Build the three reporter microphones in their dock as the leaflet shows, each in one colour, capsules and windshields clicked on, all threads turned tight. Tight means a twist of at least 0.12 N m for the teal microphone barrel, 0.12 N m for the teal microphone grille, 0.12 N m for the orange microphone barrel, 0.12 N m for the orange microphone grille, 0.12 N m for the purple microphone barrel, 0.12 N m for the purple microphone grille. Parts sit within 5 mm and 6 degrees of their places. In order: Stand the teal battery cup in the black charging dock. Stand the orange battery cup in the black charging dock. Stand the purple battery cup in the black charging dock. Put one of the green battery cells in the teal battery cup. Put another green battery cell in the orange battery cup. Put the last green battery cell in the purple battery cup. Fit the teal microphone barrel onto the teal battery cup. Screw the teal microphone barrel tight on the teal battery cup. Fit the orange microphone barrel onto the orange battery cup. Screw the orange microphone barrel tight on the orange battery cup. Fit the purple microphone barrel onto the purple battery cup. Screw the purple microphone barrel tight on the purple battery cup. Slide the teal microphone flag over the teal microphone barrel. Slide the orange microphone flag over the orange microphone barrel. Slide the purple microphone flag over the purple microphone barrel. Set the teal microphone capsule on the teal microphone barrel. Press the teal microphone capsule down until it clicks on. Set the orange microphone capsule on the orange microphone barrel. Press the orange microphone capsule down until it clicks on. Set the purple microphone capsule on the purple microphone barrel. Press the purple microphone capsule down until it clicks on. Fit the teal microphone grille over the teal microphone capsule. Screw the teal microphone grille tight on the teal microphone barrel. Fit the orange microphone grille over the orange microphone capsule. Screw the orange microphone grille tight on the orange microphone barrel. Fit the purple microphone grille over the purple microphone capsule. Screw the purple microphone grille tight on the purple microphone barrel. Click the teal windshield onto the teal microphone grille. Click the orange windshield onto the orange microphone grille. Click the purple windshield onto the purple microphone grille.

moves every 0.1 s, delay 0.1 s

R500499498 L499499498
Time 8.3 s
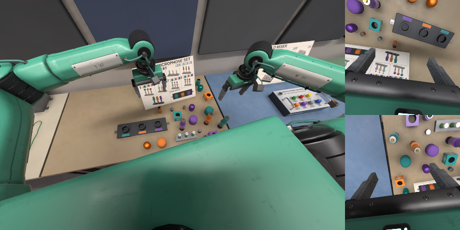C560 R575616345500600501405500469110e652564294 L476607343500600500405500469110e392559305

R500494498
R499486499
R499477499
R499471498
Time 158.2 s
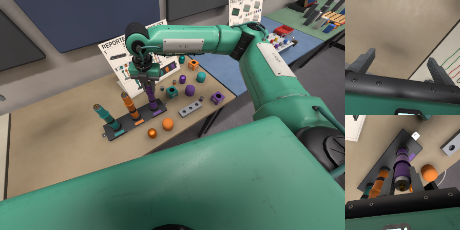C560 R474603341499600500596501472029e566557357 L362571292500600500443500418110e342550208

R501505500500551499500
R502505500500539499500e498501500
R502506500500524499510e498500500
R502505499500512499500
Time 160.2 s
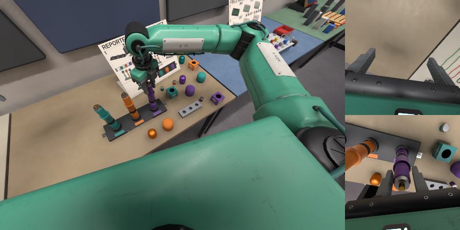C560 R475603341500600500527500596039e566557357 L362572292500600500443500418110e342550208

R501500500499448500500
R501500499500448500500
R502499499500448500500
R502499499500448500500
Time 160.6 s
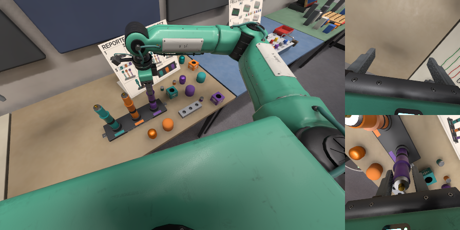C560 R475603341500600500459500591039e566557356 L362572291500600500443500418110e342550208

R501500499500449500500
R501500499500449500500
R501499499499448500500
R501499499499448500500e499498500
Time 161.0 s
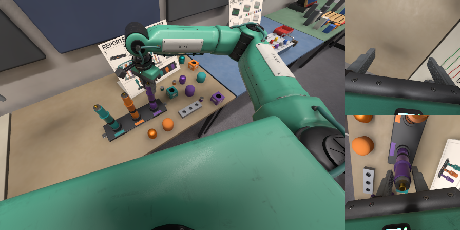C560 R475603341500600500407500536039e566558356 L362572292500600500443500418110e342550208

R501499500500448500500
R502499500500448500500
R502500499500451500500
R501499499500463500500
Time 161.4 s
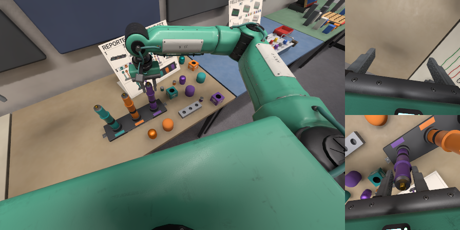C560 R475603342500600500409500459039e567558357 L362572291500600500443500418110e342551208

R501499499500476500500
R501499499500488500500
hold
hold
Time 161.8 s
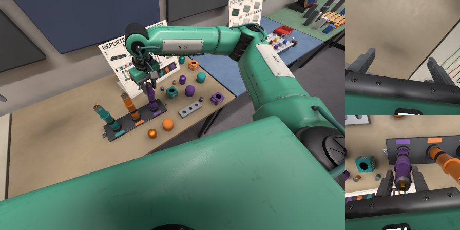C560 R475603341500600500426500433039e566558356 L362572292500600500443500418110e342551208

R501499500500500500480
hold
hold
hold
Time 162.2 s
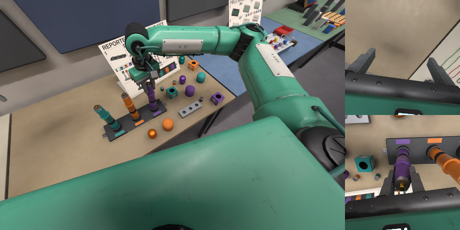C560 R475603342500600500426500433029e566558356 L362572292500600500443500418110e342551208

R502500499500502500500
R502503499500508500500
R502505499500517500500
R502506499500533500500
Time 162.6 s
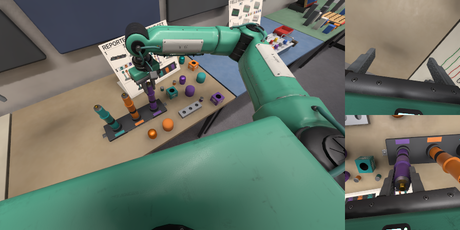C560 R475603342499600500418500443029e566558357 L362572292500600500443500418110e342551208

R502506500500548500500
R502506500500554500500
R502506500500555500500
R502506500501556500500e499501500
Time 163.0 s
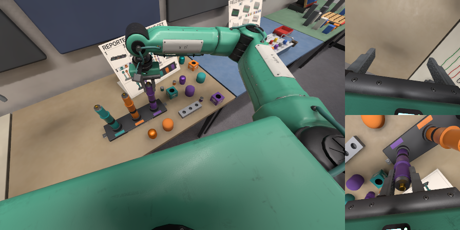C560 R475603342499600500401499516029e566559357 L362572292500600500443500418110e342551208

R502506500501556500500e499500500
R502506500501556500500
R502506500501556499500
R502506500501555499500
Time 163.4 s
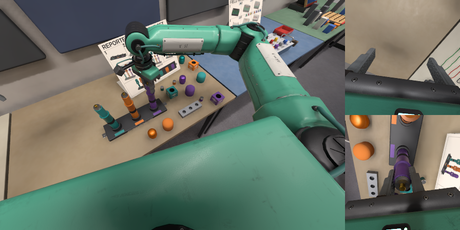C560 R475603342499600499446500584029e566557357 L362571292500600500443500418110e342550208

R502506500501555499500
R502506500501556499500
R502506500501556499500
R502506500500556499500
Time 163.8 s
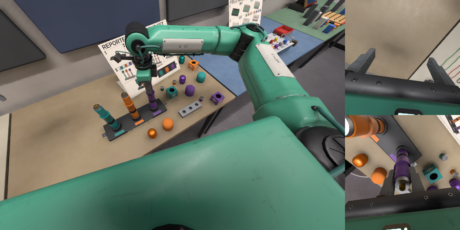C560 R475603342499600500516501599029e566558357 L362571292500600500443500418110e342550209

R502506500500556499500
R502506499500555499500
R502506499500555499500
R502506500500556499500
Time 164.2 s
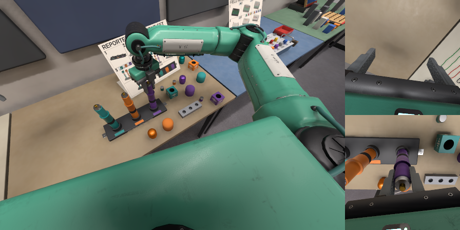C560 R475603342499600500584501555029e566559357 L362571292500600500443500418110e342550208

R502506500500556499500e498501500
R502506500500556499500e498501500
R502506500500556499500e498502500
R502506500500555499500
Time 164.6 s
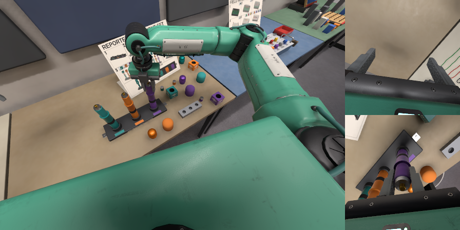C560 R475603342499600500593501464029e566558357 L362571292500600500443500418110e342550209

R502506499500553499500
R502506499500540500500
R502506500500525500510
R502505500500513499500
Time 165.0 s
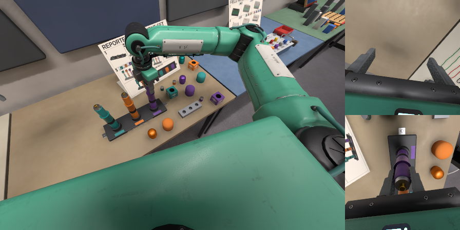C560 R475603342499600500557501418035e566559357 L362571292500600500443500418110e342550208

hold
hold
R502499498500496501500
R502499499500478501500
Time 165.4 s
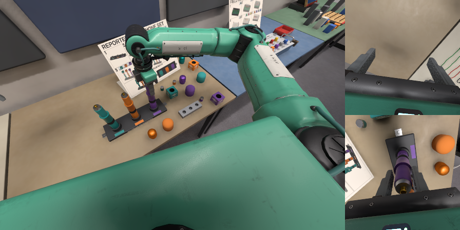C560 R475604342500600500555500416039e567559356 L362571291500600500443500418110e342550208

R501499500500459500500
R501499500500450500500
R501499499500448500500
R501498499500448500500
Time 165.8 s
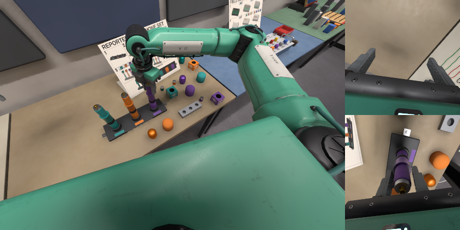C560 R475604342500600500596500472039e567559356 L362571292500600500443500418110e342550208

R501498499500448500500
R501499499500448500500
R501499499500448500500
R502499499500448500500
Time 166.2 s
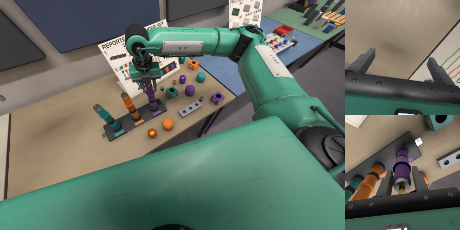C560 R475604341500600500587500549039e566559356 L362571292500600500443500418110e342550208

R502499500499449500500e499496500
R501499500499449500500
R501498499500448500500
R501499499500448501500
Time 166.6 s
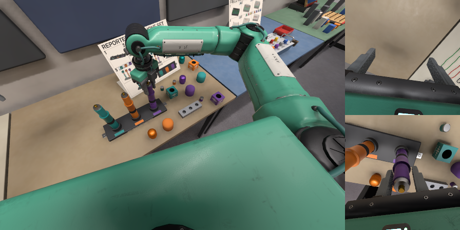C560 R475603341500600500527500596039e566558356 L362571291500600500443500418110e342550208

R501499499500448500500
R501499499500448500500
R501498499499448500500
R502499499499448500500
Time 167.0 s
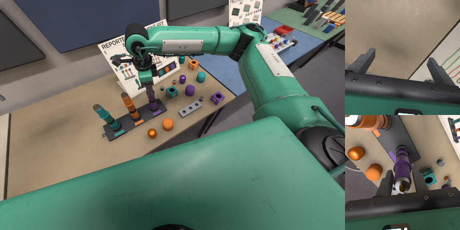C560 R475603341500600500459500591039e566558356 L362571292500600500443500418110e342550208

R502499500500449500500
R501499500500449500500
R501499499500448500500
R501499499500448500500
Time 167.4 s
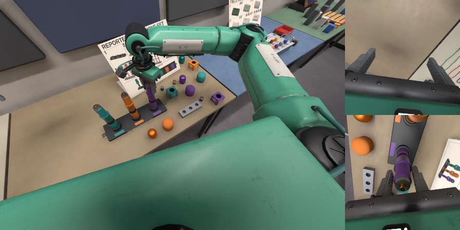C560 R475603341500600500404500527039e566558356 L362571292500600500443500418110e342550208

R501498499500448500500e499498500
R501498499499448500500
R502499499499451500500
R502500500500463500500
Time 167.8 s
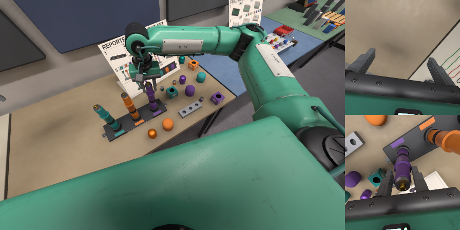C560 R475603341500600500409500459039e566558357 L362572292500600500443500418110e342550208

R501499500500476500500
R501499499500488500500
R501499499
hold
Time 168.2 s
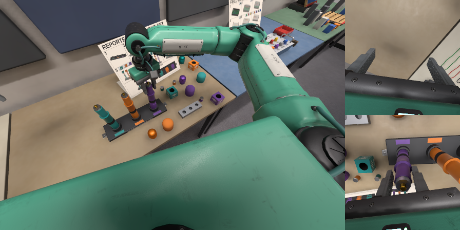C560 R475603342500600500426500433039e566558356 L362572292500600500443500418110e342550208

hold
R501499499500500500480
hold
hold
hold
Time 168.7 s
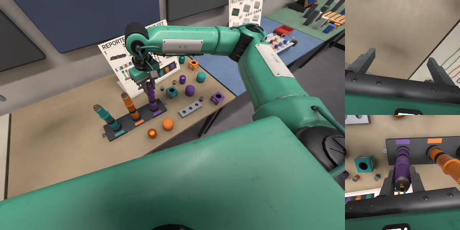C560 R475603341500600500426500433029e566558356 L362572292500600500443500418110e342550208

R502501500500504500500
R502504500500512500500
R502506500500525500500
R502506500501541500500
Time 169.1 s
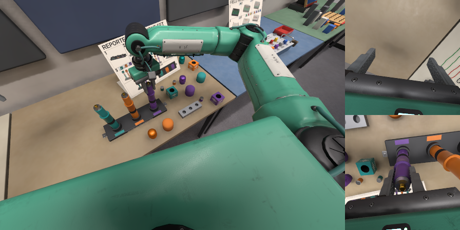C560 R475603342500600500414500449029e566558357 L362572292500600500443500418110e342551208

R502506500501552500500
R502506500501555500500e500502500
R502506500501556500500e500502500
R502506500501556500500e500502500
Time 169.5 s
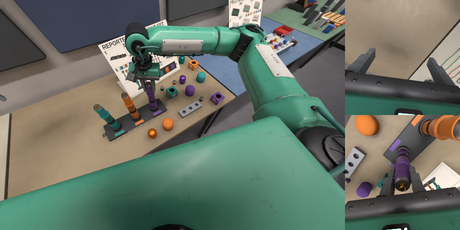C560 R475603342499600499404500526029e566558357 L362572292500600500443500418110e342550208

R502506500501556500500
R502506500501556499500
R502506500501555499500
R503506500501555499500
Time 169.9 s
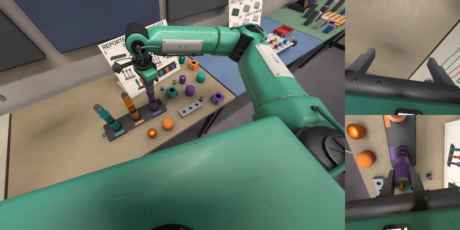C560 R475603342499600499464500593029e566558357 L362572292500600500443500418110e342550208

R503506500501556499500
R503506500501556499500
R503506500500556499500
R503506500500556499500
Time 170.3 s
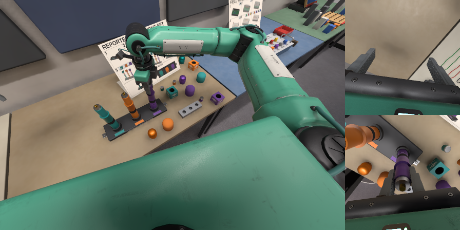C560 R475603342498600500536501593029e567559357 L362572292500600500443500418110e342550208

R503506499500555499500
R503506499500555499500
R503506499500556499500
R502506499500556499500e497502500
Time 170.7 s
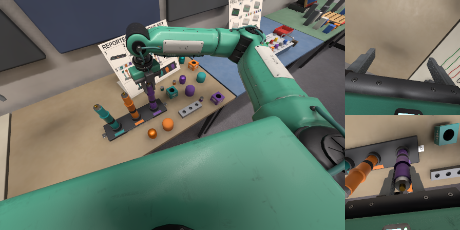C560 R475603342498600500593501536029e567560357 L362572292500600500443500418110e342550208

R502506499500556499500e497502500
R502506499499556499500e498502500
R502506499499555499500
R502506499500555499500
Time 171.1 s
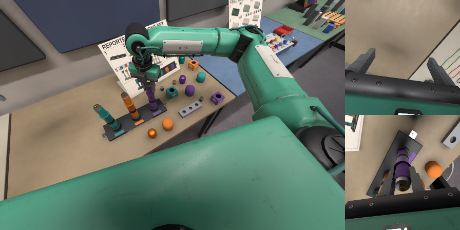C560 R475603342499600500589501455029e566559357 L362571292500600500443500418110e342550208

R502506499500547499500
R502506499500533500500
R502505499500519500510
hold
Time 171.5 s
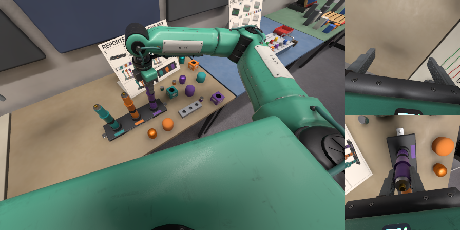C560 R475604342499600500555501417039e566560357 L362571292500600500443500418110e342550208

hold
hold
R502499499500488500500
R502499499499468500500
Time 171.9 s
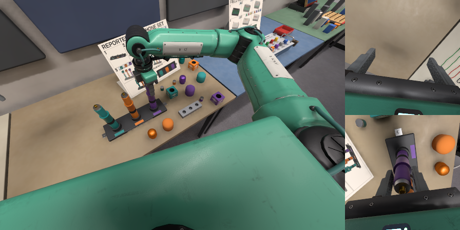C560 R475605341499600500560501420039e566560356 L362571291500600500443500418110e342550208

R501499500499454500500
R501499500500449500500
R501499499500448500500
R501499499500448500500
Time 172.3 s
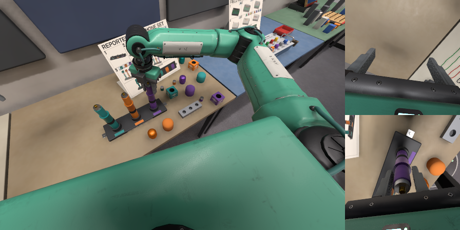C560 R475604341500600500600500491039e566560356 L362571292500600500443500418110e342550208

R501498499500448500500
R501498499500448501500
R501499499500448501500
R502499500500448500500
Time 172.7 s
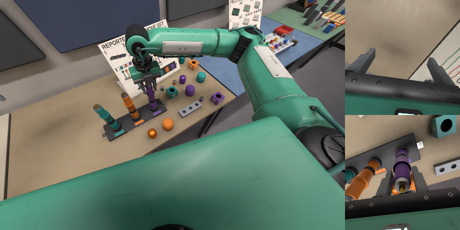C560 R475604341499600500576500565039e566560356 L362571292500600500443500418110e342550208

R502499500500448500500
R501499499500448500500
R501499499500448500500e498497500
R501499499499449500500
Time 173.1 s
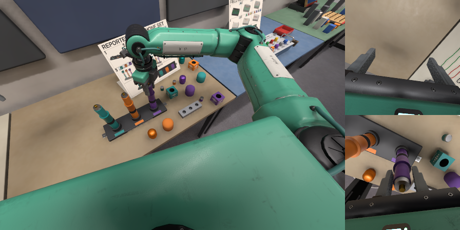C560 R475604341500600500517500599039e566559356 L362571292500600500443500418110e342550208

R501499500499449500500
R501499500500448500500
R501498499500448500500
R502498499500448500500
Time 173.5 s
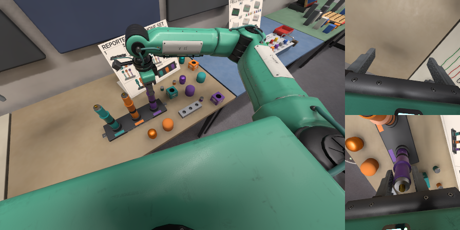C560 R475604341500600500435500576039e566559356 L362572291500600500443500418110e342550208

R502499499500448500500
R501499499499448500500
R501499499499448500500
R501499500500449500500
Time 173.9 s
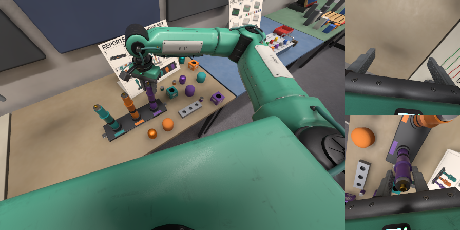C560 R475604341500600500400500507039e566559356 L362572292500600500443500418110e342550208

R501498500500449500500
R501498499500448500500e499497500
R501499499500455500500
R502499499500469500500
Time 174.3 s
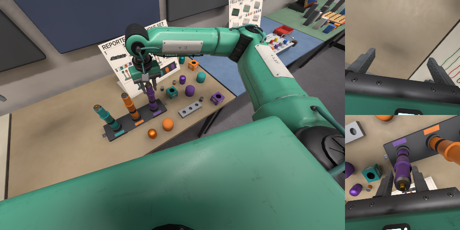C560 R475604341500600500416500445039e566559356 L362572292500600500443500418110e342551208

R502500499499483500500
R501499500
R501499500500499500500
hold
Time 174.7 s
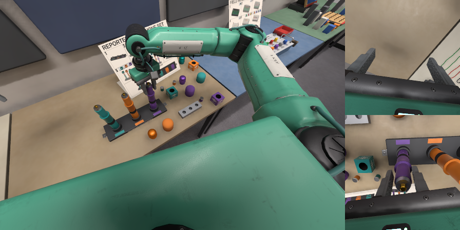C560 R475604342500600500426500433039e566559356 L362572291500600499443500418110e342551208

hold
R501499499500500500480
hold
hold
hold
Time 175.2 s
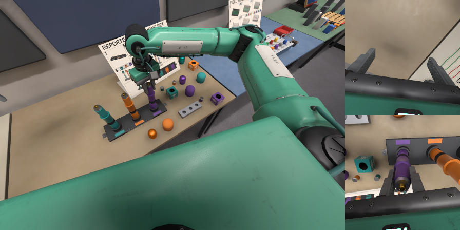C560 R475604341500600500426500433029e566559356 L362572292500600500443500418110e342551208

R502501499500504501500
R502504499501512501500
R501506500500524500500
R501507500500538500500
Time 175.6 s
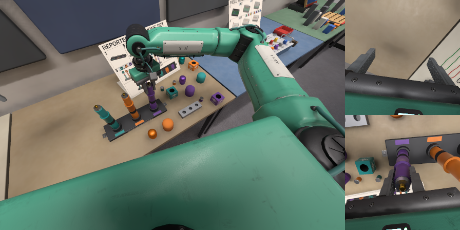C560 R475604342499600500418500443029e566559357 L362572292500600500443500418110e342551208

R501507500500546500500
R502507500501549500500
R502508500501549500500
R502508500501549500500
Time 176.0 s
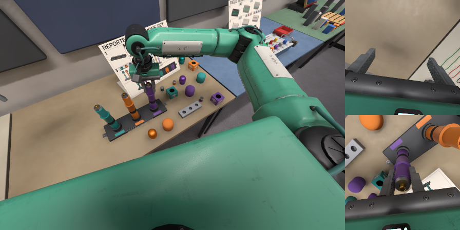C560 R475604342499600499400500508029e566560357 L362572292500600500443500418110e342551208

R502509500501550500500e500502500
R503509500501550499500
R503509500501549499500 L501499500
R503510500501549499500
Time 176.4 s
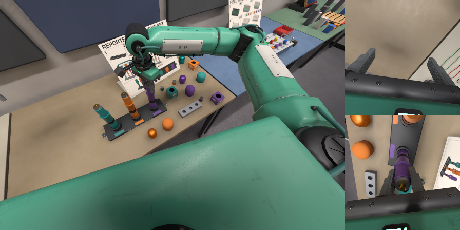C560 R475603342499600499439500579029e567559357 L362571292500600500443500418110e342550209

R503510500501550499500
R503510500500550499500
R503511500500549499500
R503511499500549499500
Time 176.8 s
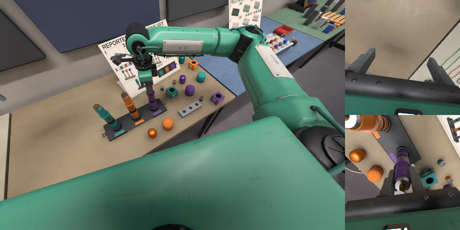C560 R475603342498600500499500600029e567560357 L362571292500600500443500418110e342550209

R503512499500550499500
R503512499500550499500
R503513499500543499500
R503513499500531499500
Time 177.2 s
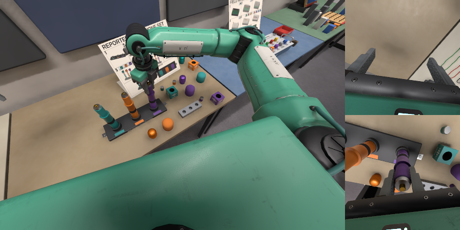C560 R475603342498600500566501575029e566560357 L362571292500600500443500418110e342550209

R503514499500522499500
R503515499499520499500
R503515499499522499500
R503516499500525499500
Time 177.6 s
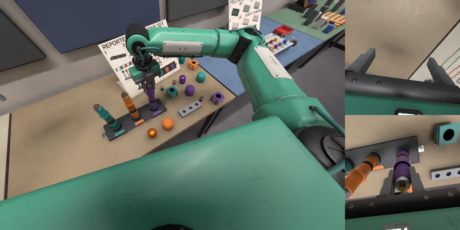C560 R475603342499600500590501543029e566561357 L362571292500600500443500418110e342550209

R503516499499527499500
R503517499499527499500
R503517499500528499500
R502517499499528499500
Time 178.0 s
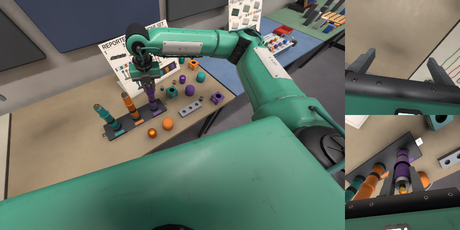C560 R475603343499600501600501509029e566561357 L362571292500600500443500418110e342551209

R502518499499528499500
R502518499500528499500
R502518499499524500500
R501500501500500500500
